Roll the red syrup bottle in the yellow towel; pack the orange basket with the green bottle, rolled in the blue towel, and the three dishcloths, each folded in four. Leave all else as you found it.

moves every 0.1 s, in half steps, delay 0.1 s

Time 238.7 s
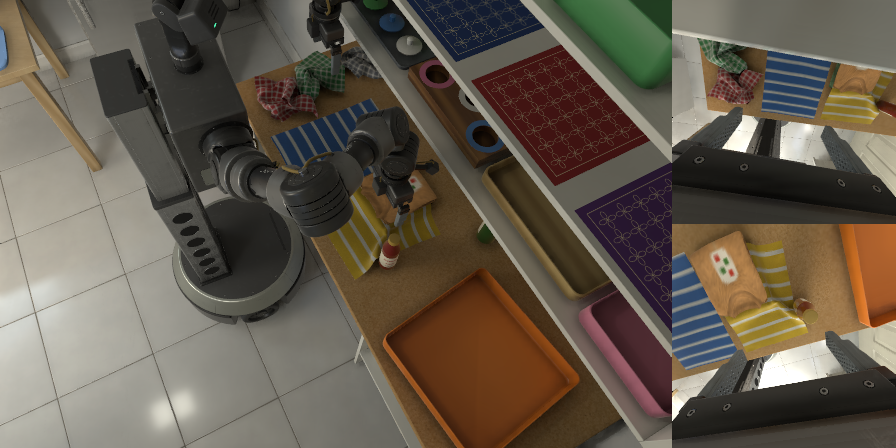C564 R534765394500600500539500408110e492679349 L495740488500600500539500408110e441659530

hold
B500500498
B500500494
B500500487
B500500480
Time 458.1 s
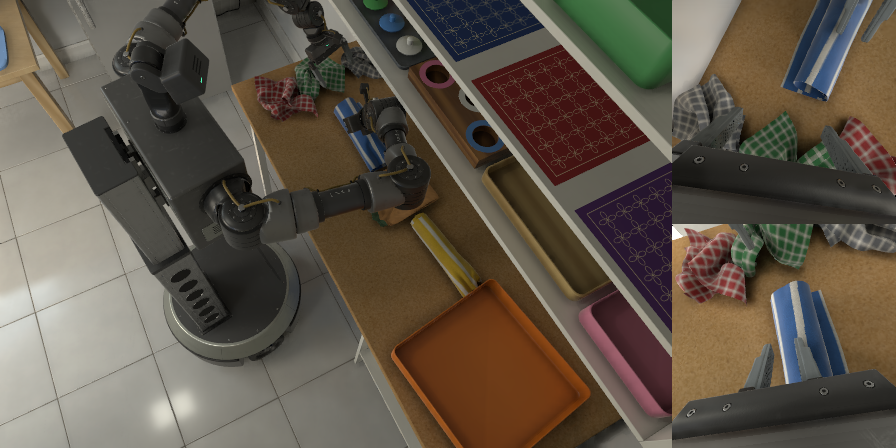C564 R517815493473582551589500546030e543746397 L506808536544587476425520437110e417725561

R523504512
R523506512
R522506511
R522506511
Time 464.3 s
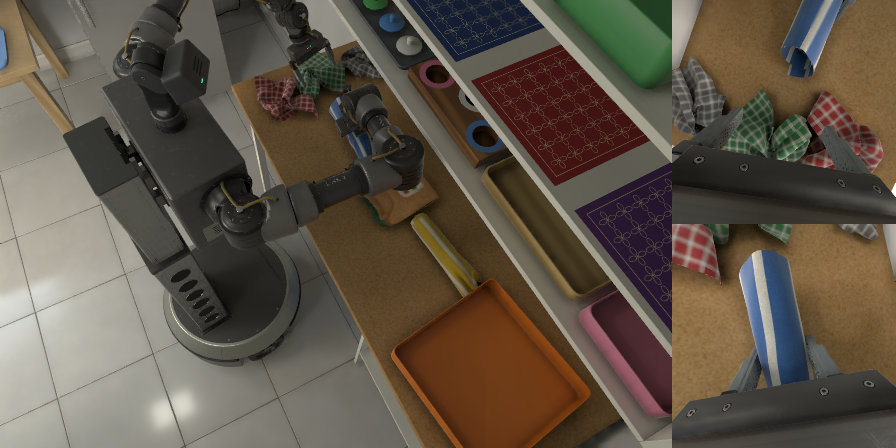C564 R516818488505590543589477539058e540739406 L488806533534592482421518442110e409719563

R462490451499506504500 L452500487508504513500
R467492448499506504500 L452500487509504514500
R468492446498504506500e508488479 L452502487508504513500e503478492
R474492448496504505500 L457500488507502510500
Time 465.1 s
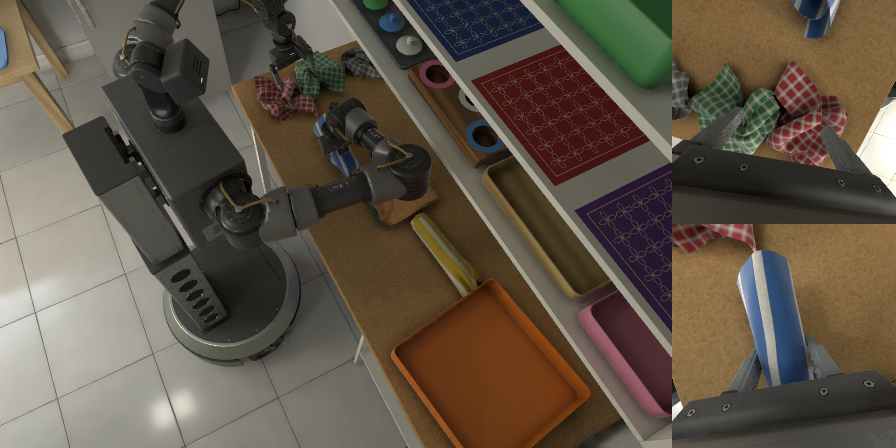C564 R506816471503591541592482534058e543737398 L472807528519598490416511446110e409713561

hold
hold
R500496500
hold
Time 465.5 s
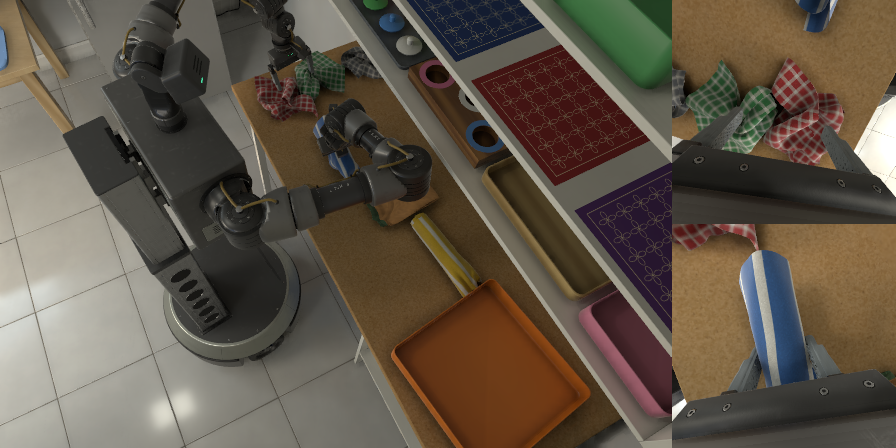C564 R505816470502591540593483534058e543737398 L471807528519598490416511446110e409713561

hold
R500492500 L498496499
R500482500e500482497 L498484499e500484500
R498466499e500466497 L500468500e500468500
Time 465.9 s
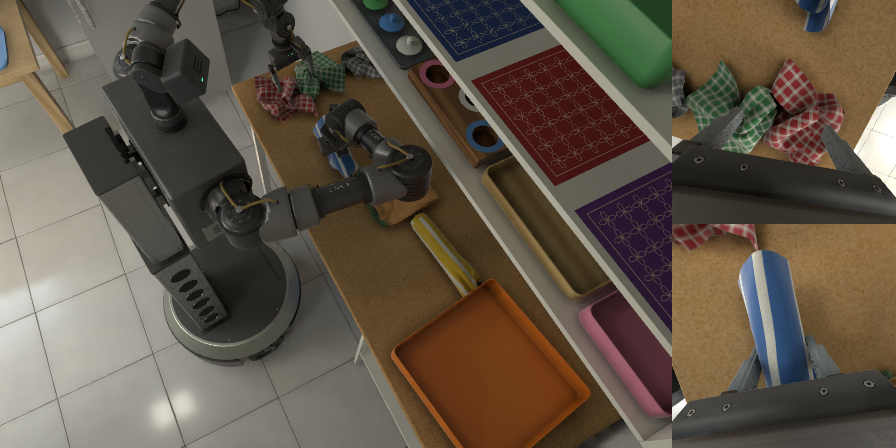C564 R505816470502591541593483534058e543736398 L471807528518598490416511446110e409713561

R498450499e500452497 L500454500e500454500
R498442499e500446497 L498444499e497450500
R500438500e500442497 L498442499e496446499
R498446499e500448497 L500448500e498452499
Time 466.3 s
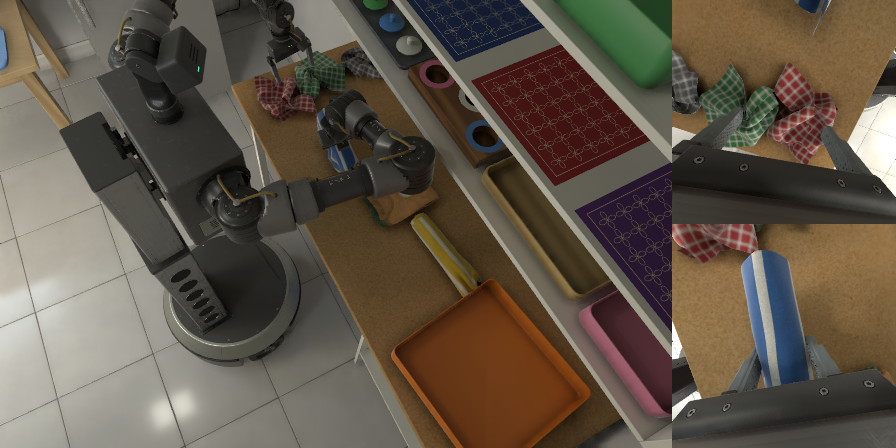C564 R505806470502591541593483533058e543728398 L471797528519598491416511446110e409704560

R498454499e500456497 L498456499e500458500
R498458499e501458498 L500460500e500458500
R500458500e501458498 L498462499e500460500
R498458499e501460498 L498462499e500462500
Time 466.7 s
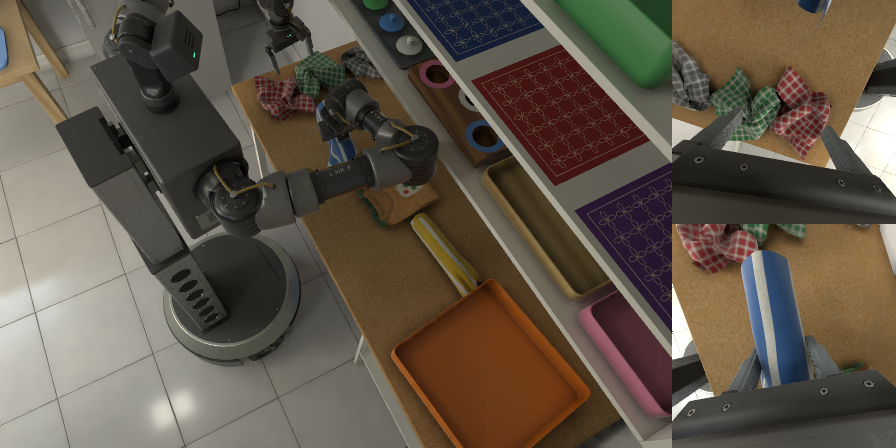C564 R505796470502591541593483533058e543717398 L471787528519598490416511446110e408693560

R498458499e501460498 L498460499e500462500
R498460499e501460498 L500462500e502462501
R498468499e501466498 L500470500e504466501
Re501484498 Le503480502
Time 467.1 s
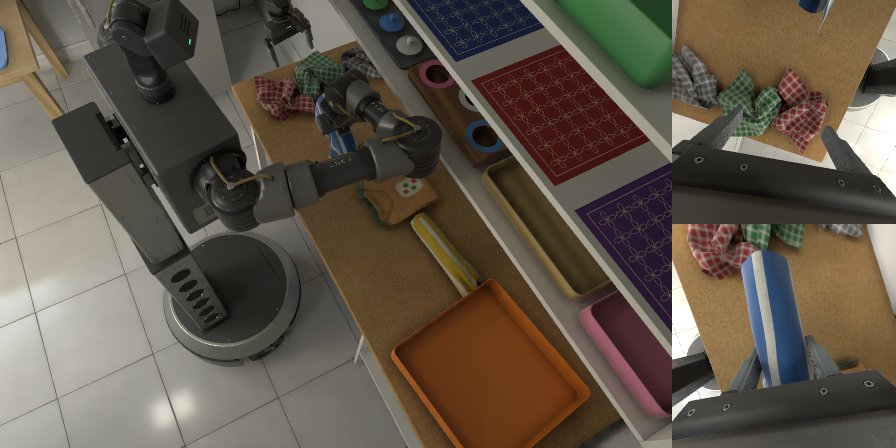C564 R505789470502591541593483534058e543709398 L471780528519598490416511446110e409686560

hold
hold
hold
hold
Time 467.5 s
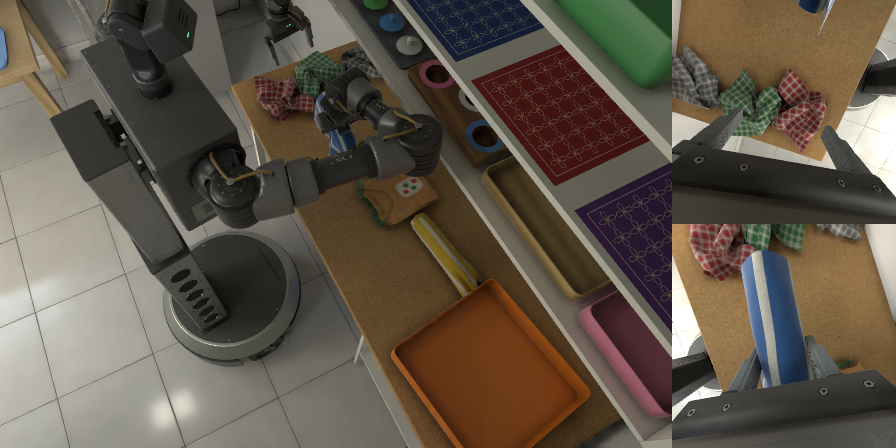C564 R505789470502591541593483534058e543709398 L472780528519598490416511446110e409685561

hold
hold
hold
hold
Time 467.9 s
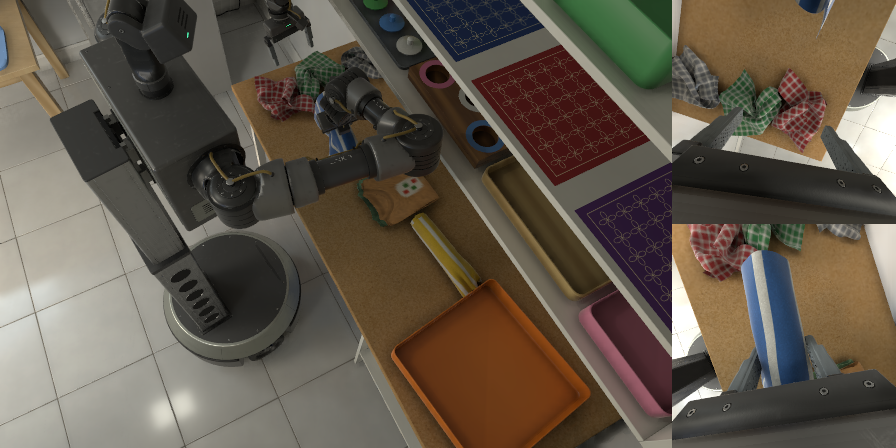C564 R505789470502591541593483534058e543709398 L471779528519598490416511446110e409685561

hold
hold
hold
hold
hold
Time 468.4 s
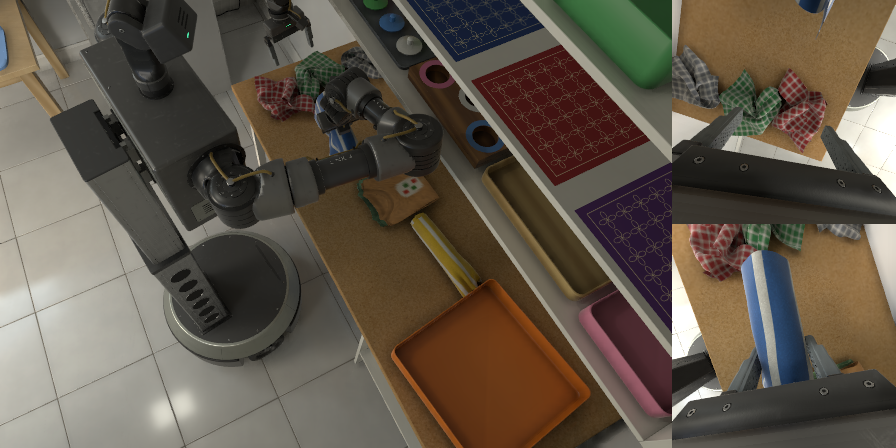C564 R505789470502591541593483534058e543709398 L471779528519598490416511446110e409685561

hold
R505498486
R510500470502504501500
R516502449502508501500
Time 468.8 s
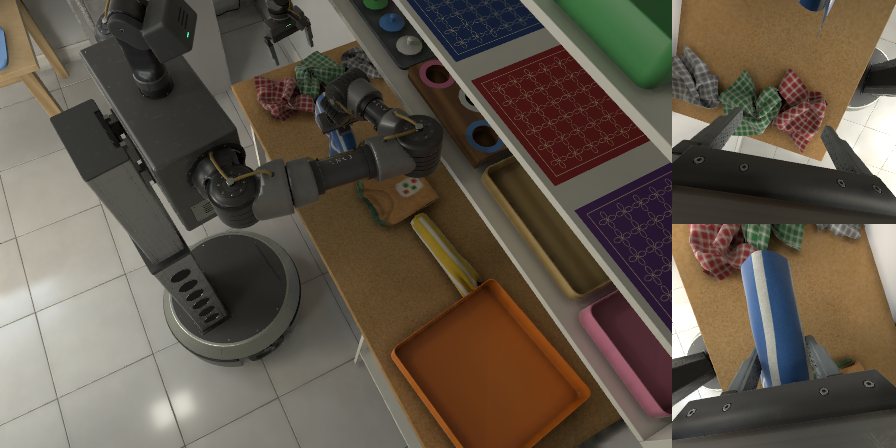C564 R506789468503591541593483533058e544710395 L471779528519598490416511446110e409685561

R520502437500510500500
R526504422500510500500e516500429 L500498497
R528506416500510500500e514498418
R531506413500512500500
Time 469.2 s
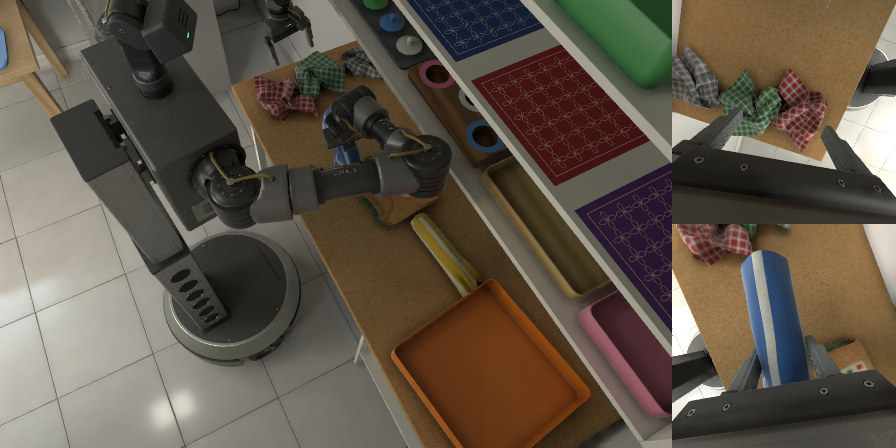C564 R510790455505591541595483527058e546710386 L471779528519598490416511446110e409685561

R532504411500514500500
R535504411500518500500
R535504411500522500500
R535504411500524500500
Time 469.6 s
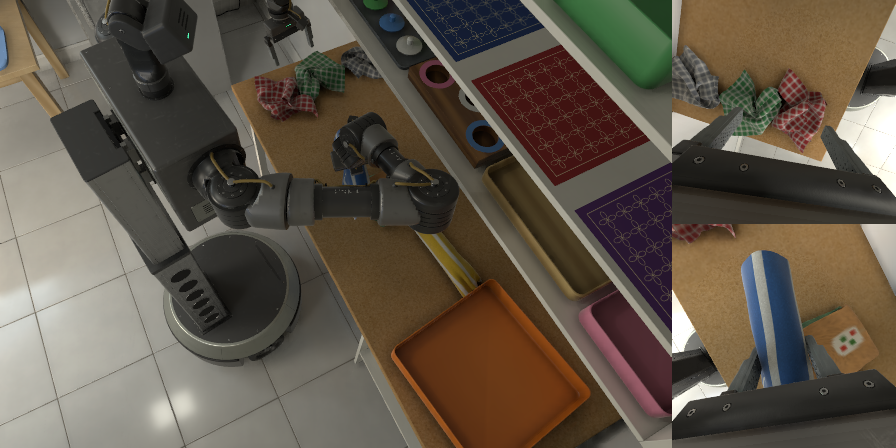C564 R518792436510591540597483514058e547712362 L472779528519598490416511446110e409685561

R536504412500524500500
R536504412500524500500e480500400 Le499500502
R535502414500524500500
R535502414500524500500
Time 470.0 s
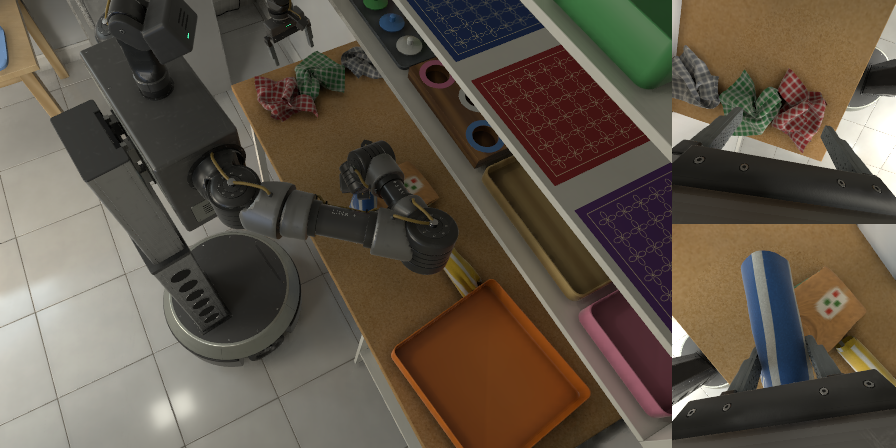C564 R525794418517591538598483497058e543713341 L472779528519598490416511446110e409685561

R536502412500524500500
R537502410500524500500
R536502412500524500500
R538504413498524499500
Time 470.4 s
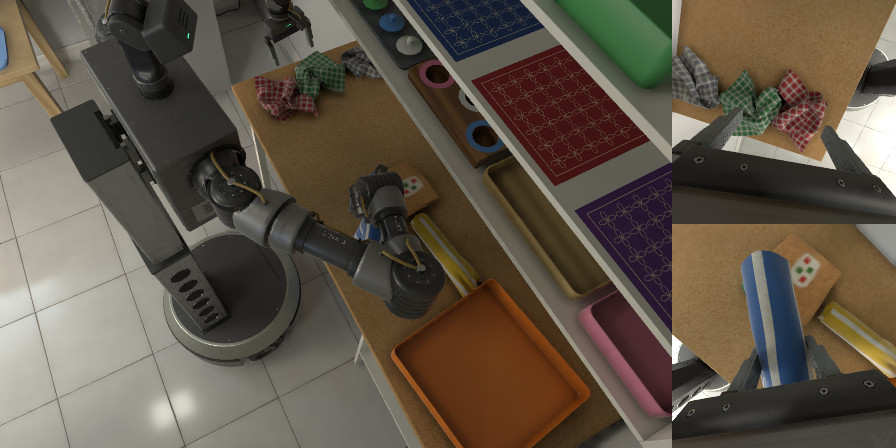C564 R533795400522591534597483481058e533715319 L472779528519598490416511446110e409685561

R539504414498524499500
R541504416500524500500
R541504416500524500500
R542502414501522498500
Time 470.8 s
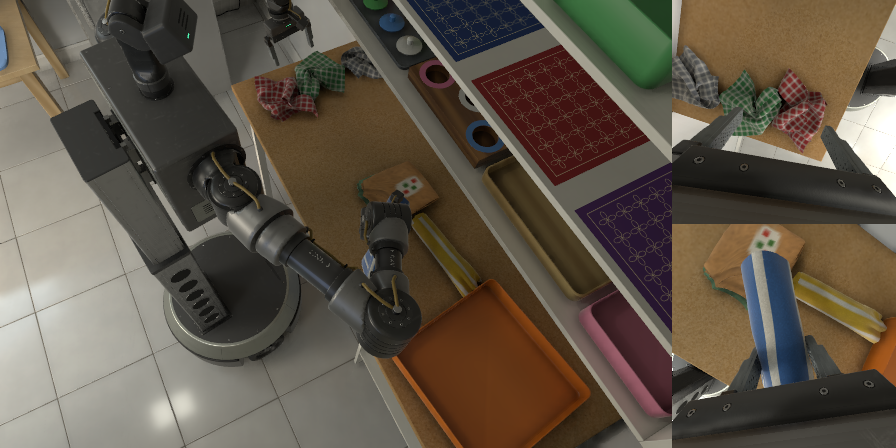C564 R541796383528591530592483465058e521716303 L472779528519598490416511446110e409685561

R541500416501522498500
R542500414500524500500
R543498417498524499500
R545498416498522499500
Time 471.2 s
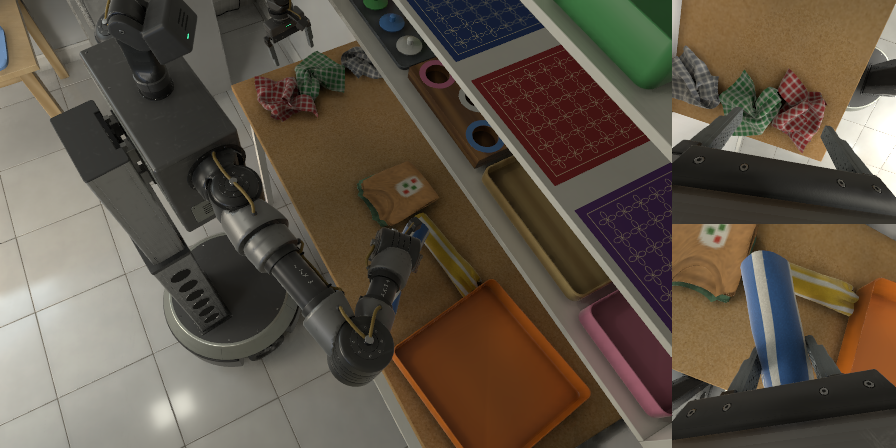C564 R550797366532591525586483451058e509716293 L471779528519598491416511446110e409685561

R547496418501522498500
R548496416501522498500e458506473 Le499500502
R548496416500522500500e466506479
R550496420500522500500e475506486
